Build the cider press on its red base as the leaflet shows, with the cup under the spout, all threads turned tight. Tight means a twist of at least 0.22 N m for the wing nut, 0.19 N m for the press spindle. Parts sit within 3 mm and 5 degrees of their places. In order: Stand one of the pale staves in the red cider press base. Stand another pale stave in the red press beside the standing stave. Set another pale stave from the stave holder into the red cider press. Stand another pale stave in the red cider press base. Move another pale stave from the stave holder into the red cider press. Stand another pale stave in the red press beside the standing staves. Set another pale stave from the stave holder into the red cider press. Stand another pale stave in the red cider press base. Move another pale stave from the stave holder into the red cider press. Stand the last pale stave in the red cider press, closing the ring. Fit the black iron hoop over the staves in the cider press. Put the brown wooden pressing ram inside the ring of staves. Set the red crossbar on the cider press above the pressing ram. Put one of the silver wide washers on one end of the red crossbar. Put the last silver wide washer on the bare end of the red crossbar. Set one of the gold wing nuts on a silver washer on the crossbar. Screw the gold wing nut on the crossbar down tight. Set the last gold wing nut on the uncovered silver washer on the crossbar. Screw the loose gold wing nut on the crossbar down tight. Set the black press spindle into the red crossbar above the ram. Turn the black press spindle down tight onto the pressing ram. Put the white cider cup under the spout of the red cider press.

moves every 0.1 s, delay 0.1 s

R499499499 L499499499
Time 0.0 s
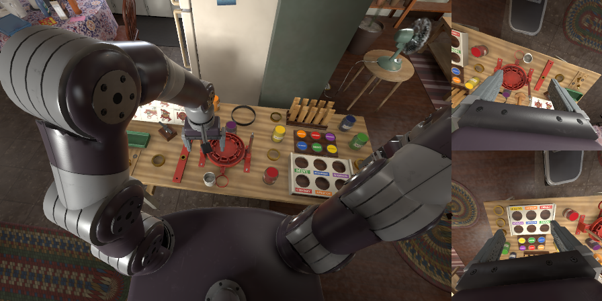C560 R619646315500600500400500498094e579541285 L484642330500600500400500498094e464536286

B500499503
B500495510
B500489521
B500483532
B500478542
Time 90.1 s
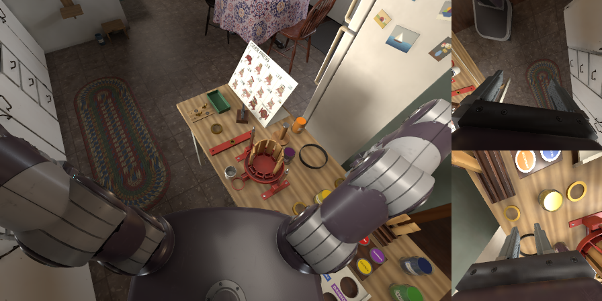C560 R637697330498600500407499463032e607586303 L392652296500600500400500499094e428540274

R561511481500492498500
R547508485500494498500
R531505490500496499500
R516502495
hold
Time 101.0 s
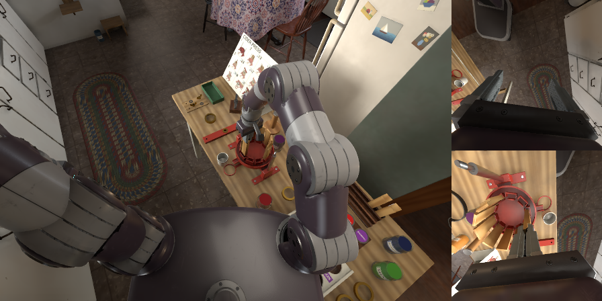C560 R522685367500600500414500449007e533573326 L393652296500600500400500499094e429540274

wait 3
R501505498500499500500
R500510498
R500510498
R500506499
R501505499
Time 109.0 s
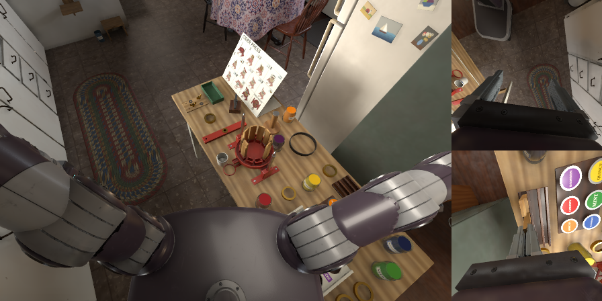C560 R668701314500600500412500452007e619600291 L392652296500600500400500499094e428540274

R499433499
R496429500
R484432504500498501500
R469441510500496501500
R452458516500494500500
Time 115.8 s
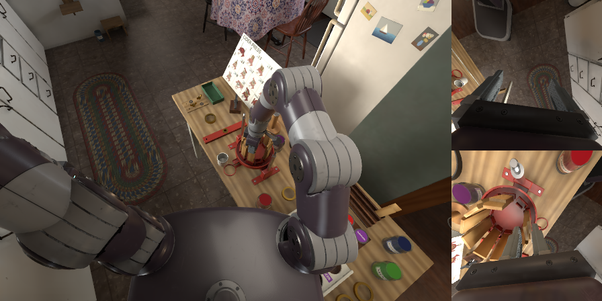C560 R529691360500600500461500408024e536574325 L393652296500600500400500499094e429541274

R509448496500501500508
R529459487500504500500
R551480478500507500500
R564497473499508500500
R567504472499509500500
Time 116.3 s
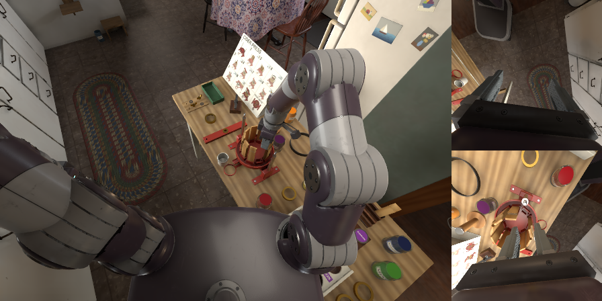C560 R547676354500600500454500411032e548560317 L393652296500600500400500499094e429541274

R567507472499509500500
R567507472500509499500
R567507470500509499500
R566507470500509499500
R566507470499509499500
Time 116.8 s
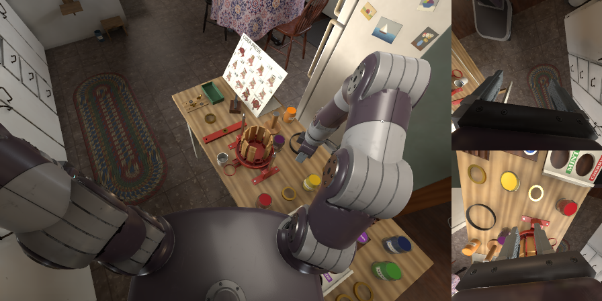C560 R581679340499600501440500420032e570560311 L392652296500600500400500499094e429541274

R567507471499509499500
R567507471500509499500
R567508471500509499500
R567507471499509499500
R567507471499509498500
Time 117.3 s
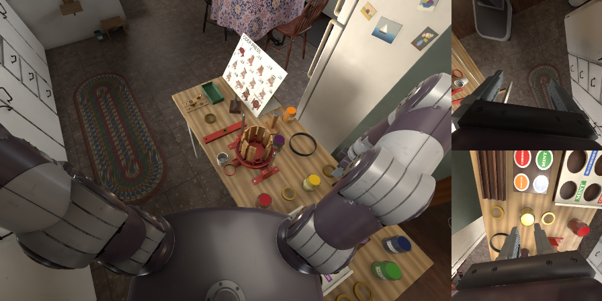C560 R615683327498600500428499430032e592566302 L392652296500600500400500499094e429541274

R566507471500509498500
R566507471500509499500
R566507471499509499500
R566508471499509499500
R566508471500509499500
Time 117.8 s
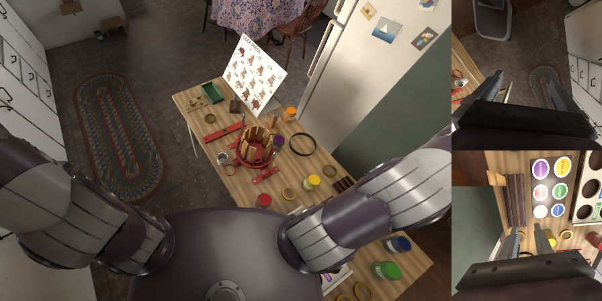C560 R649687313499600500418499443032e610578292 L392652296500600500400500499094e428541274

R563510473500509499500
R552520477500507498500
R537530483500505498500
R520531491
R508525496
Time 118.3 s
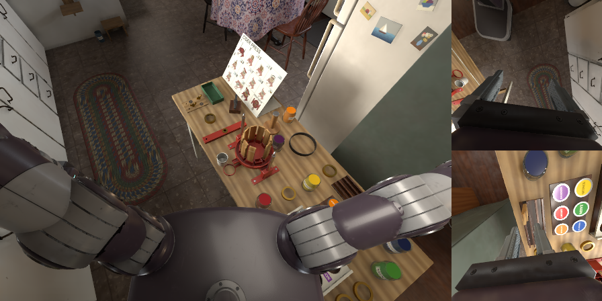C560 R672698304499600501412499452032e621599285 L392652296500600500400500499094e428541275

R501515499
R499506500500501499500
hold
hold
R500499499
hold
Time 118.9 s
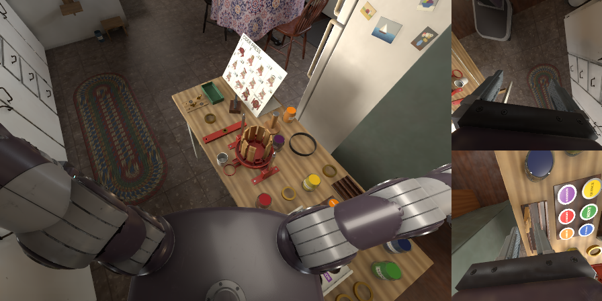C560 R673702304500600500412500452032e622603285 L392652296500600500400500499094e428541274

hold
hold
R498498500
R497498500
hold
hold
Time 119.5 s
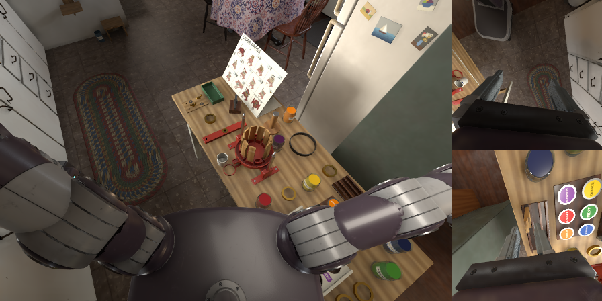C560 R673702304500600500412500452032e622602285 L392652296500600500400500499094e428541274

hold
R499499500
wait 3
R499508500
R499517500499499500500
R500521500
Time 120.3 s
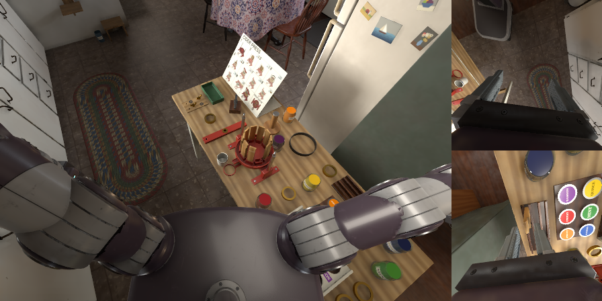C560 R673706304500600500412499452032e622606286 L392652296500600500400500499094e428541275

R500518500500500499500
R499511499
R499503499
hold
R499498500500500500468
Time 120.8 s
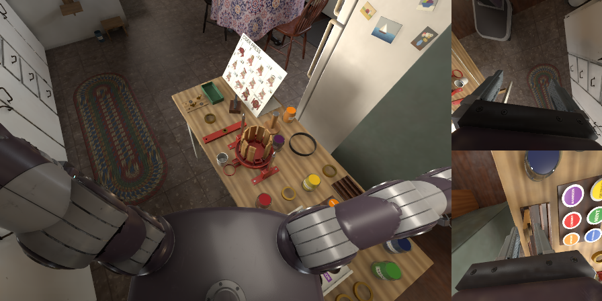C560 R673711304500600500412500452032e622610286 L392652296500600500400500499094e428541274

hold
hold
hold
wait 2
R499488499
R499475499
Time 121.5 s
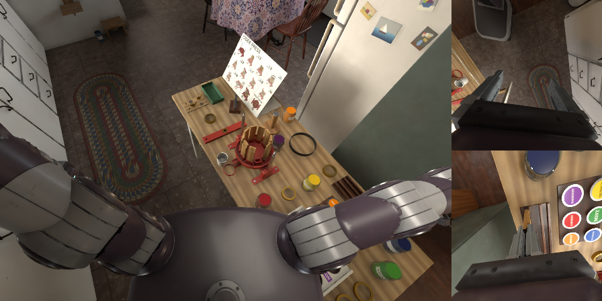C560 R673711304500600500412500452007e622609286 L392652296500600500400500499094e428541274

R500458500
R499446500
R498436500
R494433501
R481438508500495501500
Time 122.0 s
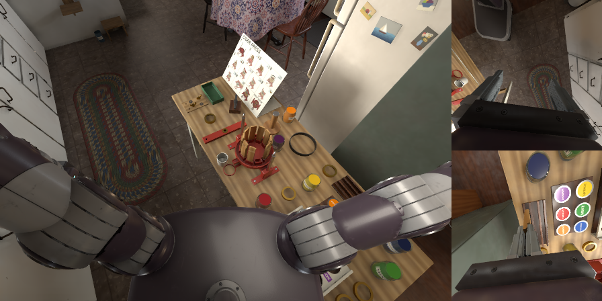C560 R673686304501600500412501452007e618586285 L392652296500600500400500499094e428541274

R465448515500490501500
R449464522500486501500
R439478526499483501500
R436486528499482501500
R436487528500482501500
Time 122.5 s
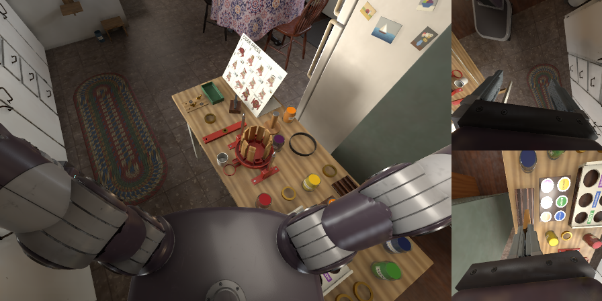C560 R651666313501600499425500434007e601563290 L392652296500600500400500499094e429541274

R436487527501482501500
R436488527500482501500
R435488527500483501500
R435487527500483502500
R436487527500482502500
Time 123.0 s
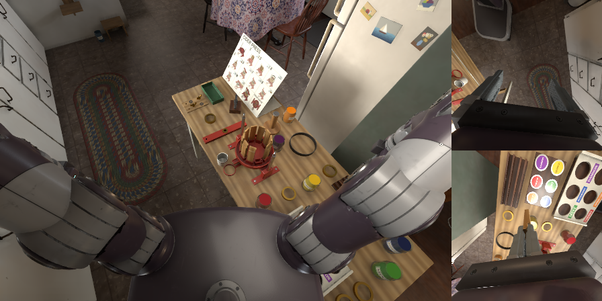C560 R618660327502600500448501414007e581551295 L392652296500600500400500499094e429541274

R436488528500482501500
R436488528501482501500
R435488527501482502500
R436488527500482502500
R436488528500482501500
